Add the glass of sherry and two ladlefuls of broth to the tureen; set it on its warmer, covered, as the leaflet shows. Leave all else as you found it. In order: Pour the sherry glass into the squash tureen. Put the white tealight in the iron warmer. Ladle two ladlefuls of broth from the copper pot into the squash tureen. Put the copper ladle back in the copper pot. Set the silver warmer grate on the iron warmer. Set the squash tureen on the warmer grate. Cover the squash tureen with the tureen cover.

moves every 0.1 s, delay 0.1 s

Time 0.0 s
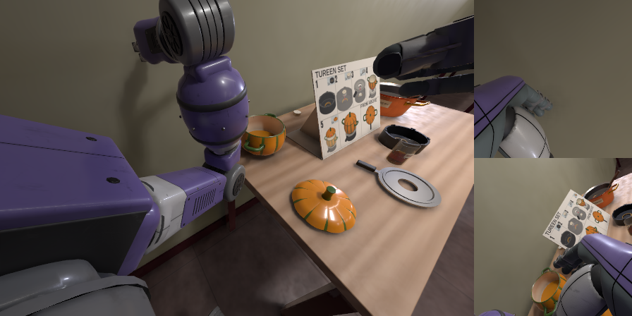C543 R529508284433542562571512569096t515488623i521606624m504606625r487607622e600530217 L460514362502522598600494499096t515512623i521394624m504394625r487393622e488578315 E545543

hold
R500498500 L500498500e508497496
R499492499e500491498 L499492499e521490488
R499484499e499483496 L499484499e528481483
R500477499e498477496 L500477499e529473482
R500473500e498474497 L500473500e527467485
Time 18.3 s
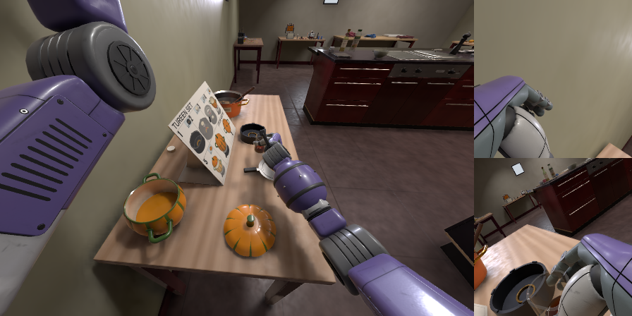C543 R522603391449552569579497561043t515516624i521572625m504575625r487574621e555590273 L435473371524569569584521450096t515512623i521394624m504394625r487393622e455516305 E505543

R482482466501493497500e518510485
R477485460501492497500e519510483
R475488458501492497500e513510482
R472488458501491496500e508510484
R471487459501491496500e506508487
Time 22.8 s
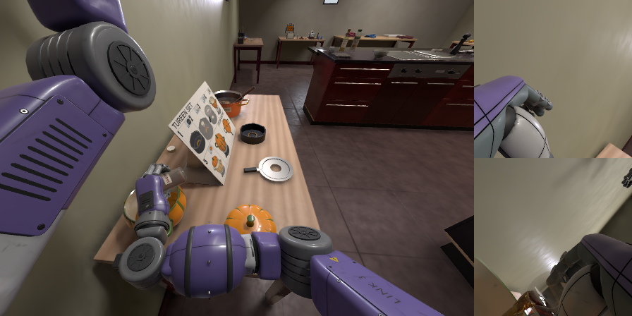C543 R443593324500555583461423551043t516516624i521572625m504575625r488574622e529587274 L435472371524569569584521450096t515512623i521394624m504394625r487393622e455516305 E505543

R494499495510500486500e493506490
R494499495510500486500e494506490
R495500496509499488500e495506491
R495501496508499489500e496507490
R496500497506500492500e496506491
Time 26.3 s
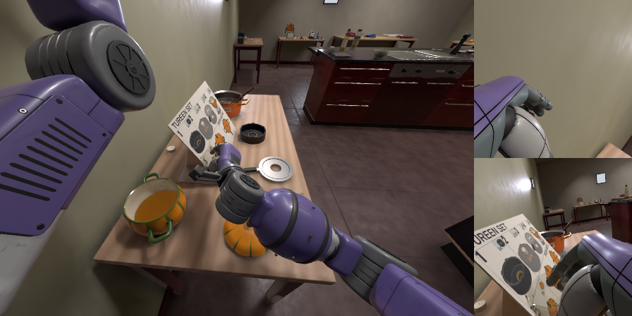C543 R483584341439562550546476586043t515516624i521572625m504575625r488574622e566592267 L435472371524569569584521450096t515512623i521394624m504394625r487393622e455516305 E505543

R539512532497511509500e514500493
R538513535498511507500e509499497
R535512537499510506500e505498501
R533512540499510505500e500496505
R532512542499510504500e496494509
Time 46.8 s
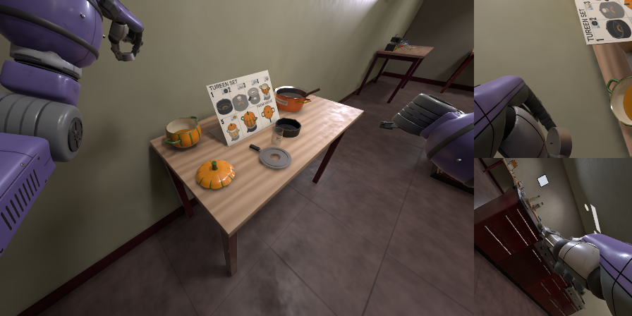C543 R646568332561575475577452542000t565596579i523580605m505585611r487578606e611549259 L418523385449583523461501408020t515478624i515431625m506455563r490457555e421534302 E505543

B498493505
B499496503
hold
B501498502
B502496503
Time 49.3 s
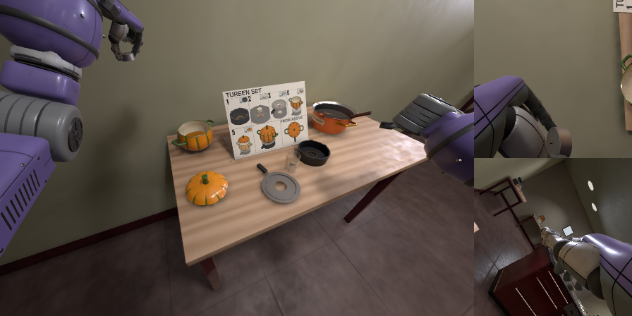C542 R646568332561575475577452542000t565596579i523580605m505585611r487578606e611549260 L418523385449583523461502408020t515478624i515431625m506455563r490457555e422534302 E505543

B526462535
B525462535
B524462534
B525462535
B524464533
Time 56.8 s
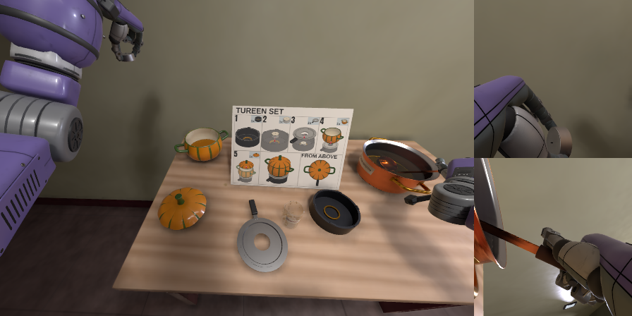C543 R666587324590543509518444581000t564596579i522546568m505546558r488548567e622546230 L418523385449583523461501408020t515478624i515430626m506455563r490457555e421534302 E505543

R508483509495483490500i500500497m500501497r500500498
R507483509496484490500i500500497r500500498
R505485508496487492500i500500497m500501497r500500498
R502490506497490494500i500500497r500500498
R501493504499494497500i500500497m500501497r500500498
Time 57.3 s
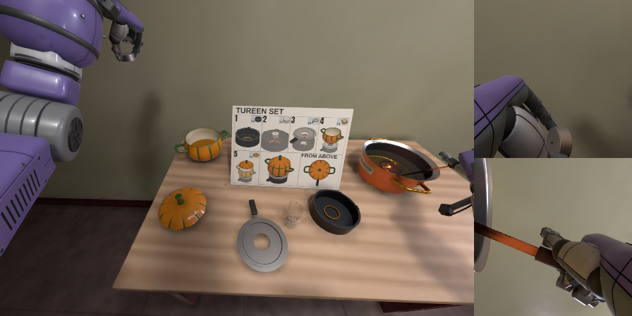C543 R669578330590529531485452587000t564596579i523544564m505545556r488547564e623542226 L418523385449583523461501408020t515478624i515430626m506455563r490457555e421534302 E505543

R501497502500497499500r500500498
Ri500500497m500501497r500500498
Rr500500498
Ri500501497r500500498
Ri500501497r500500498
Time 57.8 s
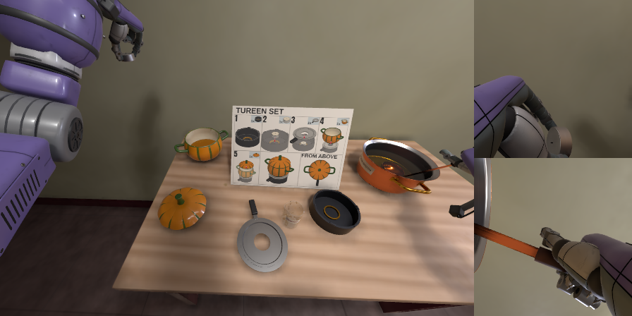C543 R670577331590527535481453586000t564596579i522543561m505544553r488546561e623541225 L418523385449583523461501408020t515478624i515430626m506455563r490457555e421534302 E505543

R499498500r500500498
R499496500i500501497
R500492500501499499500r500501498
R500489500
R500486500502499499500i501501497r500501498
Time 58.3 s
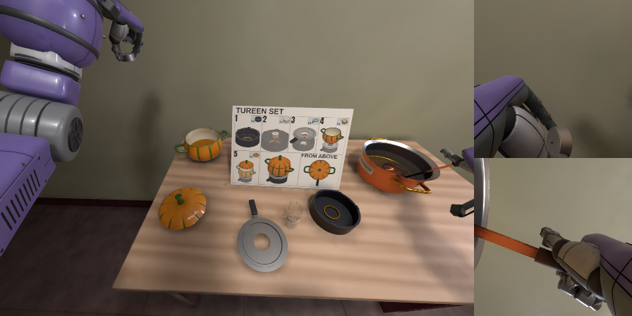C543 R670575331590526536480453586000t565596579i522543559m505544553r488545559e623541225 L418523385449583523461501408020t515478624i515430626m506455563r490457555e421534302 E505543

R500484500502498499500
R500484500502498499500r500501498
R500484501502499499500
R500485501502499499500r500501498
R500488500
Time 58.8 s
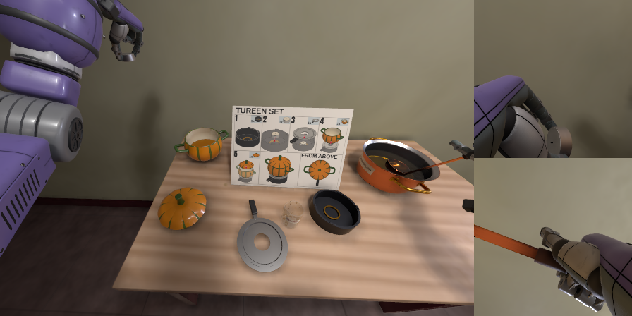C543 R670566331589523539476451584000t565596579i523542558m505544552r488545558e623538222 L418523385449583523461501408020t515478624i515430626m506455563r490457555e421534302 E505543

R500492499502499500500r500501498
R500494500
hold
Rr500501498
hold
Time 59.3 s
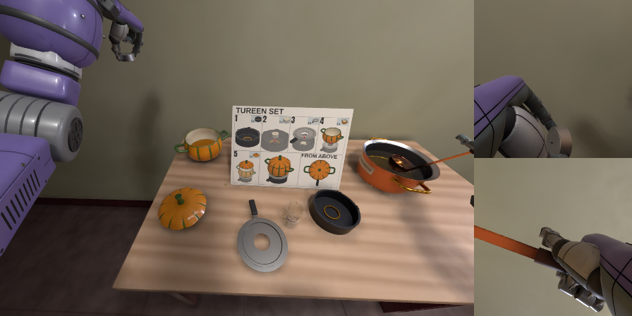C543 R670563331589522540475450583000t565596579i523542558m505544552r488545557e623537222 L418523385449583523461501408020t515478624i515430626m506455563r490457555e421534302 E505543

hold
Rr499501498
R500500500501499500500
R500502501501497499500
R499505502502494497500r500501498
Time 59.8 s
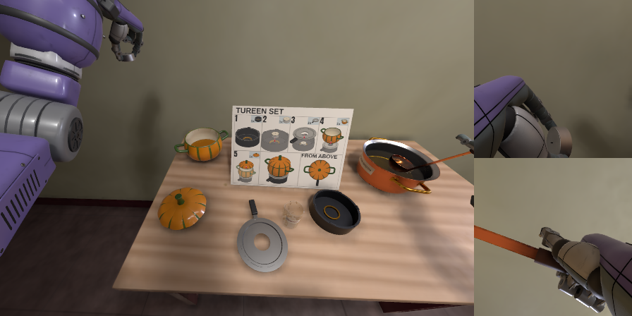C543 R670563331589521541473450582000t565596579i523542557m505544552r487545556e623537222 L418523385449583523461501408020t515478624i515430626m506455563r490457555e421534302 E505543

R499508503504490496500 Lt500489497i502513497
R499512505504487494500r500501498
R499514506505484493500
R499514507505484493500r500501498
R498513507504485493500
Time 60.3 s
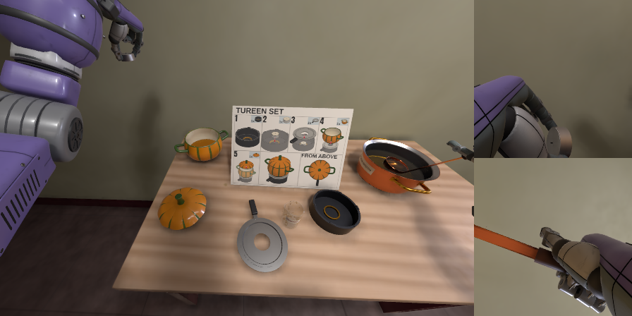C543 R669567334580510559453449573000t565596579i523542557m505544552r487544556e623540224 L418523385449583523461501408020t515478624i516431626m506455563r490457555e421534302 E505543

R498510505503488495500r500501498
R498506503502492497500
R499503502502495498500r500501498
hold
R500499500r500501498
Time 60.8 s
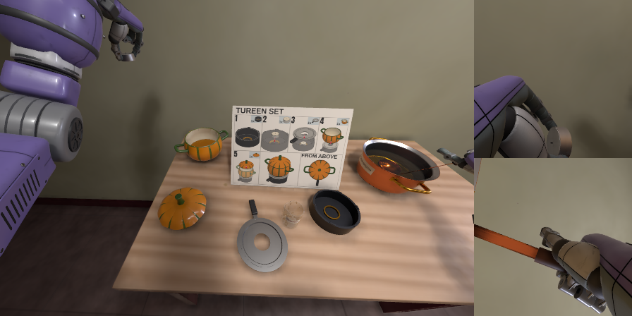C543 R668572337568500573436451559000t565596579i523542557m505544552r488544555e622547229 L418523385449583523461501408020t515478624i516431626m506455563r490457555e421534302 E505543

R500497500
R500494500r500501498
R500491500
R500488499r500501498 Lt502488498i501512497
R500486499
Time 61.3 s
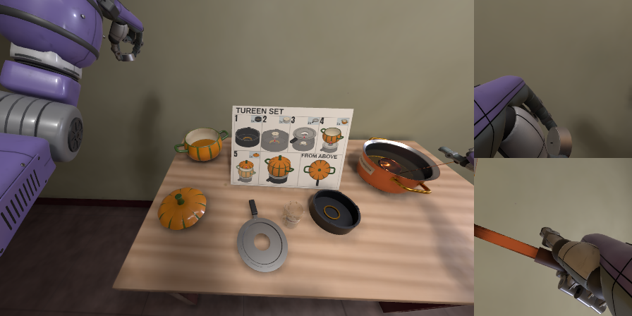C543 R668569337568500574436451559000t565596579i523542557m505544552r488544555e622545228 L418523385449583523461501408020t515478624i516431626m506455563r490457555e421534302 E505543

R500484500r500501498
R499483500
R500484500r500501498
R500487500
R500490500r500501498
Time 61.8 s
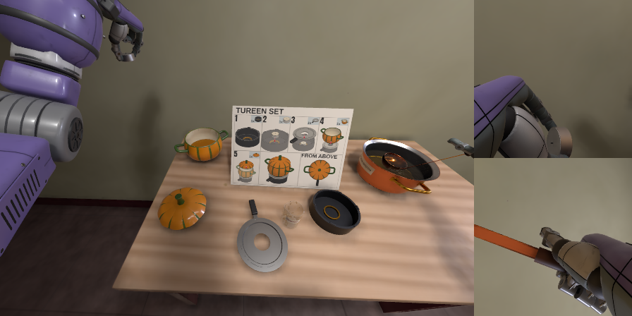C543 R668562337568500573436451559000t565596579i523542557m505544552r488544554e623542226 L418523385449583523461501408020t516478624i515431625m506455563r490457555e421534302 E505543

R499493500
hold
R500498500r500501498
hold
hold
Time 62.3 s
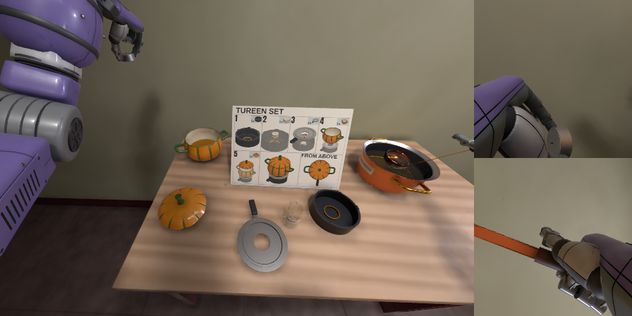C543 R668559337568500574436451559000t565596579i523542557m505544552r488544554e623541225 L418523385449583523461501408020t516478624i515431625m506455563r490457555e421534302 E505543

hold
hold
Rr500501498
hold
hold
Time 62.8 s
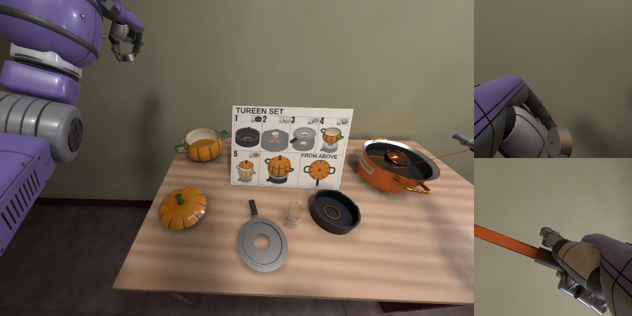C543 R668559337568500574436451559000t565596579i523542557m505544552r488544553e623541225 L418523385449583523461501408020t516478624i515431625m506455563r490457555e421534302 E505543

hold
hold
hold
hold
hold
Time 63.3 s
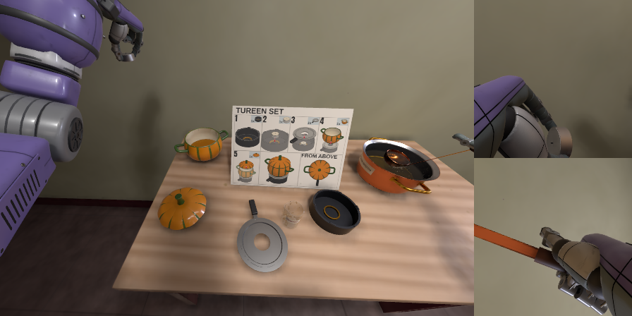C543 R668559337568500574436451559000t565596579i523542557m505544552r488543553e623541225 L418523385449583523461501408020t516478624i515431625m506455563r490457555e421534302 E505543

hold
hold
hold
hold
hold
